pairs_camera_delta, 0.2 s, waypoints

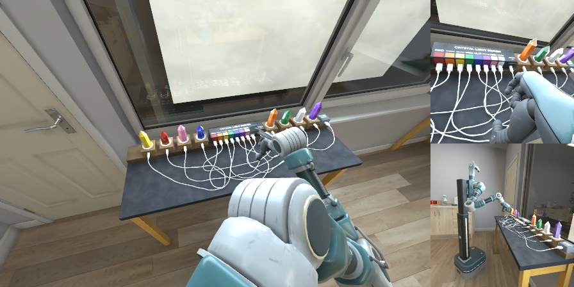R 183 32 670, -26 59 76, 32 -69 65, 33, tips 15 13 109, 15 80 110, 7 44 74, -10 41 66, -22 39 59. Base. Head -58 48. Camera 694, 0 -67 -75

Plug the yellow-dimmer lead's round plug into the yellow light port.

position x=+11 y=-1 z=+0 rotation rx=+0.8 ry=-0.5 rz=-2.6 grip=+1 thumb thumb_x=+0 thumb_y=+0 thumb_z=+0 index index_x=+0 index_y=+1 index_z=+0 middle middle_x=+0 middle_y=+0 middle_z=-1 ring ring_x=+0 ring_y=+0 ring_z=-1 little little_x=+0 little_y=+0 little_z=+0 | base forward=+0 left=+0 turn_left=+0.0
